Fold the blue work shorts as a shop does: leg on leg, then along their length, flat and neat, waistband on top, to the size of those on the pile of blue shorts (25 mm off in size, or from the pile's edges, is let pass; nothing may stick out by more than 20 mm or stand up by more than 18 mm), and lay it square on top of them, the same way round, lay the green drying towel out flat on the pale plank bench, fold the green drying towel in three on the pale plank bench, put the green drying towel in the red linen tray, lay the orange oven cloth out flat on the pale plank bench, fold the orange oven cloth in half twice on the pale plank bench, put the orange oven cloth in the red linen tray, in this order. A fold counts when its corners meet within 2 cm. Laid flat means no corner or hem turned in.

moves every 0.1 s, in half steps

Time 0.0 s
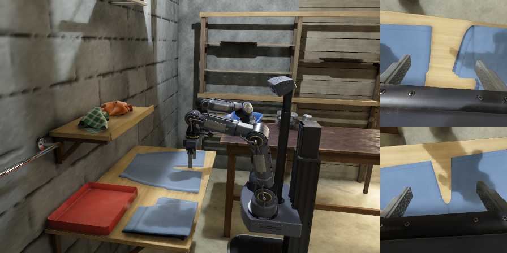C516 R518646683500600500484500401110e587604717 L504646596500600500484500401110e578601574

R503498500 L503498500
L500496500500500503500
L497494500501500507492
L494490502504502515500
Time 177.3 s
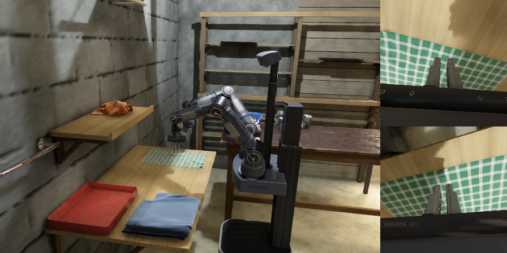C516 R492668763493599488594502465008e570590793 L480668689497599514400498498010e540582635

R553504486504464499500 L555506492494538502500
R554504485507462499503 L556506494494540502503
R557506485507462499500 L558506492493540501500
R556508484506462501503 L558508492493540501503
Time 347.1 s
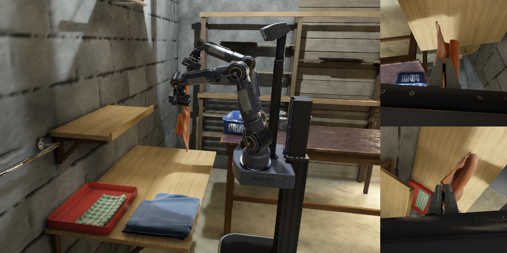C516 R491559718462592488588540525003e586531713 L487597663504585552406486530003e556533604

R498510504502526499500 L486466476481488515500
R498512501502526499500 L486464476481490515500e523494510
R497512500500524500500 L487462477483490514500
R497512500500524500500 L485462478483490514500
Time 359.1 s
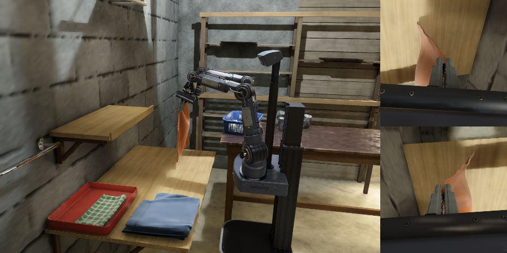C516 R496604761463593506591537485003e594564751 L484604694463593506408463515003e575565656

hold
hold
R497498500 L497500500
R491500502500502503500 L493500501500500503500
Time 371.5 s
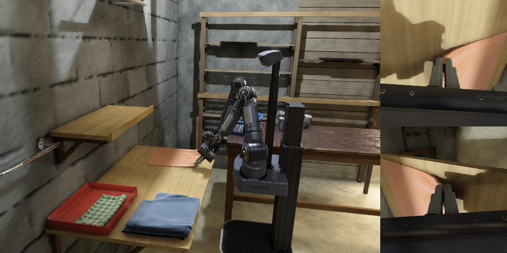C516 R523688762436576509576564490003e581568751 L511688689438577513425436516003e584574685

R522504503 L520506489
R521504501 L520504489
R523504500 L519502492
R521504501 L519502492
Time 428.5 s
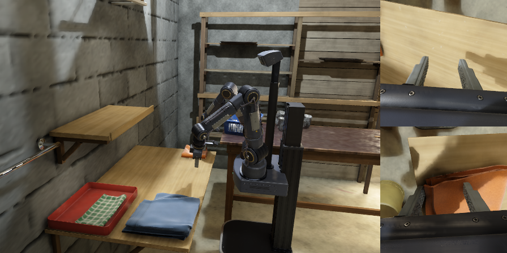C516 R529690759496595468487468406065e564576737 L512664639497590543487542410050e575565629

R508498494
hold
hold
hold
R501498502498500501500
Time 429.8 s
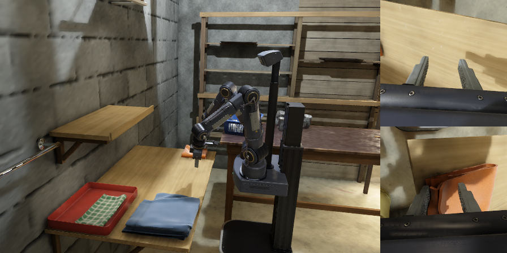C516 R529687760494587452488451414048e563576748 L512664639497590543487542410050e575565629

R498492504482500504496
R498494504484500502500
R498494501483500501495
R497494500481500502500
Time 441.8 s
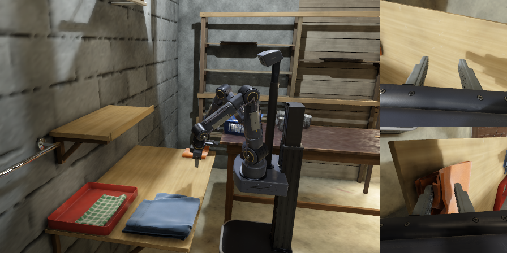C516 R529683759490565425491424436038e558583762 L512664639497590543487542410050e575565629

R505498529488500502500
R504494530484500502500
R498494530482500504500
R497494528481500502505
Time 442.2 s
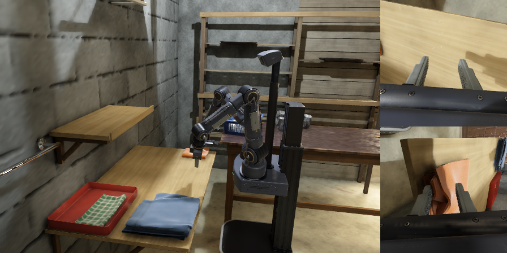C516 R530683764489558419492419443040e556588769 L512664639497590543487542410050e575565629

R493492526481500502500
R490492523480500503500
R486492521482500504500e483534526
R484492518484500502504
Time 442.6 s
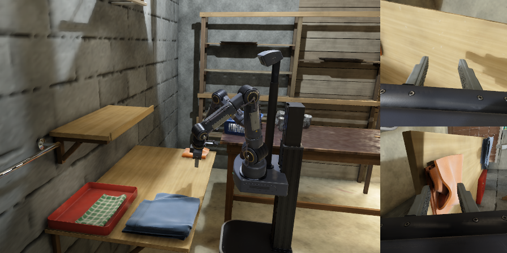C516 R527682770488545412494411455045e553594776 L512664639497590543487542410050e575565629

R477490516484500502500e494528528
R476492514486502501500e506522536
R477492510488502502500e508516532
R484494505491500502500e506512523
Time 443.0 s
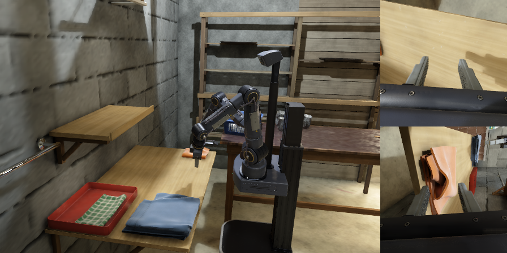C516 R522680773488536408495407464049e553599782 L512664639497590543487542410050e575565629

R491496502
hold
hold
hold
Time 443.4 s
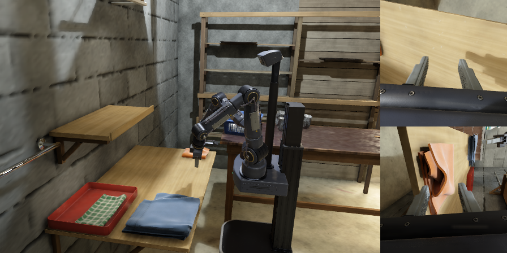C516 R521680773488534407495406466049e553600784 L512664639497590543487542410050e575565629

L504500512500498500497
Re506498508 L507500525
R500498500 L510500541501500502500
L514500556504500502500
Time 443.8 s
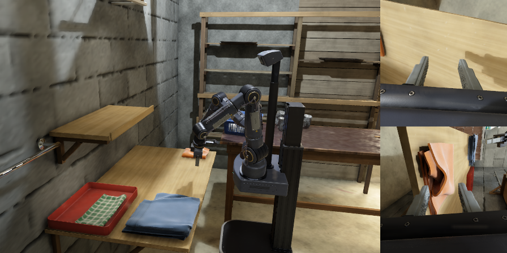C516 R521680774488534407495406466049e554600785 L513664645497590543488543410047e577565629

L515502570504498502500
R500498497 L517502576504498502488
L518502580504498502500e510498513
R500498497 L518502580504500502496e508498519
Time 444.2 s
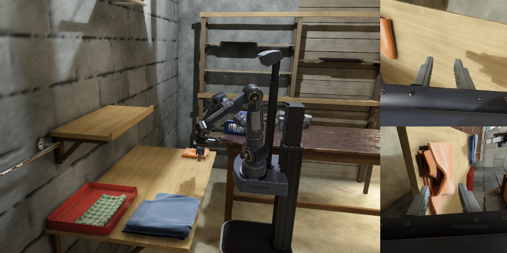C516 R521680773488534407495406466049e554600785 L516665661495589545489545411031e580564629

R500498497 L516504582504500502500e503498523
R502496496 L516506582505498503495e500496523
R502496496 L516506582505498503500
R500496497 L518506580504498502495
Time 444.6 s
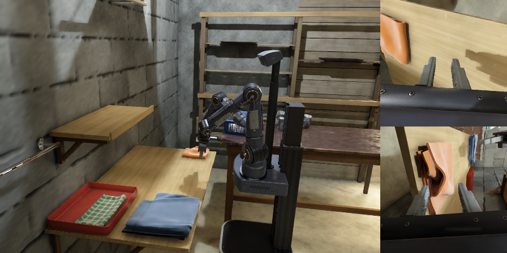C516 R521679773488534407495406466049e554599784 L518666676493588548488547412026e580563634

R499498496 L517506579504500502500
L516506582504500502496
R501496494 L515506580505498503500
R501496494 L515506580505498503496e495502545
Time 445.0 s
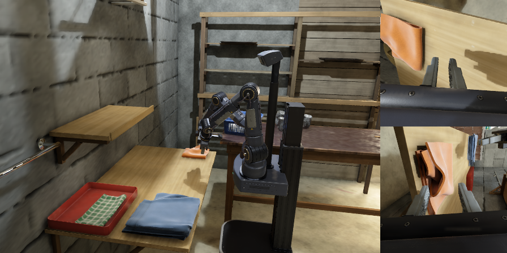C516 R520679772488534407495406466049e554599784 L522668695491586550489549414013e579563642

R499496493 L516508582507498502500e493502549
R499496493 L513508581507498502497
R499496493 L513510581
R499496493 L515510580505500503500
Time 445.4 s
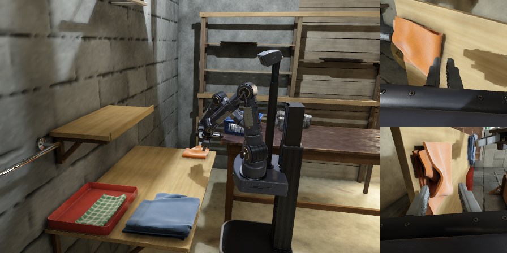C516 R520679771488534407495406466049e554598783 L524670710490585552489551415010e578564652

R499496493 L515512580505500503500
R500496490 L515514580505498503496
R500496490 L515514580507498502500e491514553
R500496490 L515514580507498502495e493516552
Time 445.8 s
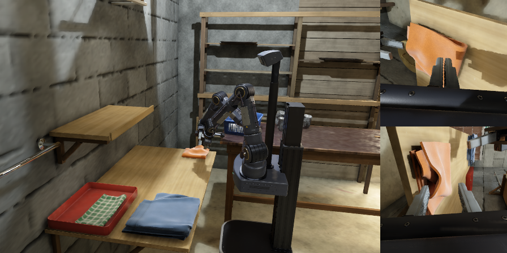C516 R520678770488534407495406466049e555597783 L527673729488582555489554417000e576566662

R498496491 L514514578
R498498488 L514514578504500502500
R498498488 L514516578
R498498488 L513518574
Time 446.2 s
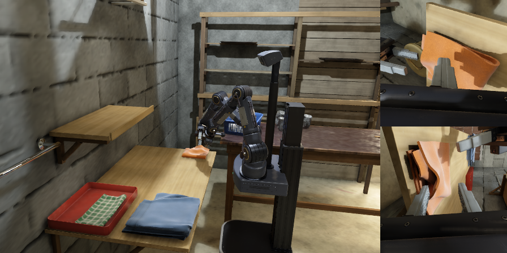C516 R519678768488534407495406466049e555597782 L529676743487581557489556418000e575570673

R497498490 L512518570
R498498491 L510516561
R498498491 L508512545
R499498493 L506508531
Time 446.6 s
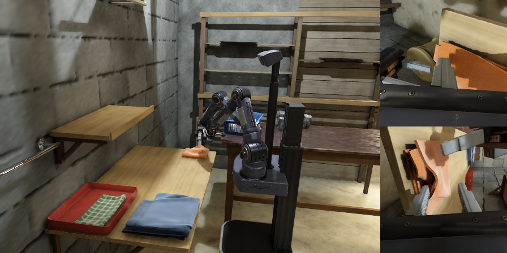C516 R518678766488534407495406466049e554597781 L531681757487581557489556418000e575575684

L504502515
hold
hold
hold
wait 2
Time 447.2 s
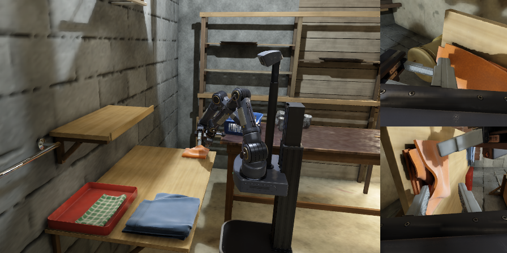C516 R518678766488534407495406466049e554596781 L532681758487581557489556418000e575576685

R502498496 L501498494e505500503
L499498493
hold
hold
hold
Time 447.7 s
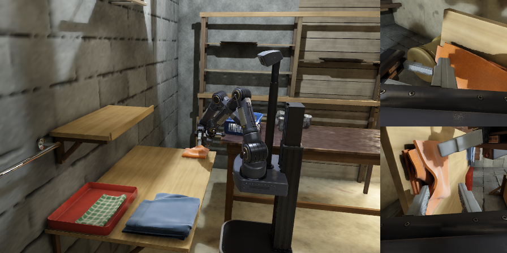C516 R518678766488534407495406466049e554596781 L531681758487581557489556418000e576576685

R502502496
R501504494
R498506491
R498506488
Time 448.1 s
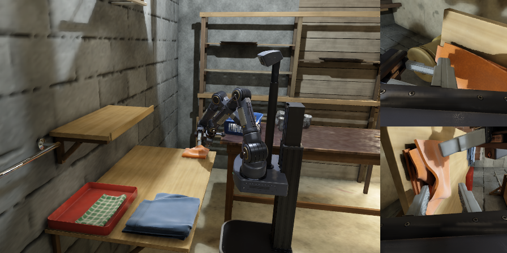C516 R518679765488534407495406466049e554597781 L531681758487581557489556418000e576576685

R498506484
R498504484
R498502481
R498498481
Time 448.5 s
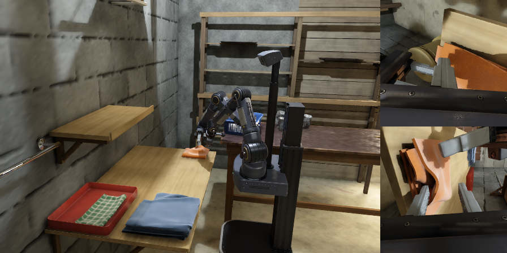C516 R517680762488534407495406466049e553597780 L531681758487581557489556418000e576576685

R497496480
R497496480
R497496480
R495494481
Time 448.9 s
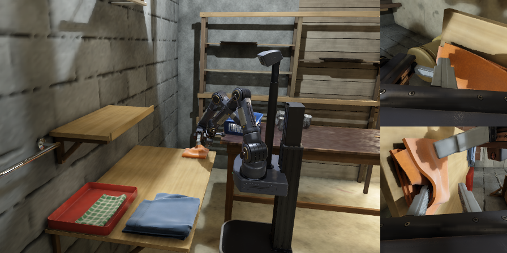C516 R516680759488534407495406466049e553596778 L531681758487581557489556418000e576576685

R493490482
R492488483
R492488486
R491490492
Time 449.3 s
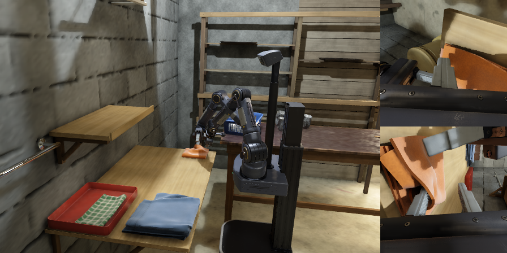C516 R514678755488534407495406466049e554594777 L531681758487581557489556418000e576576685

R489490496
R486490498503500500500
R486490498
R487492500
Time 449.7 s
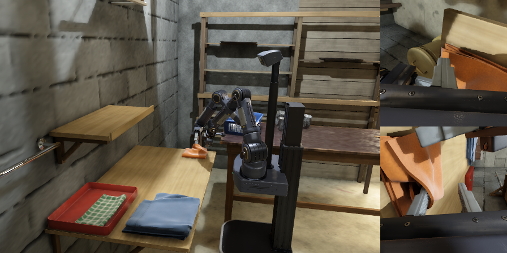C516 R512676755488535407495406465049e554594776 L531681758487581557489556418000e576576685

R490494500
R493496498
hold
R500498497
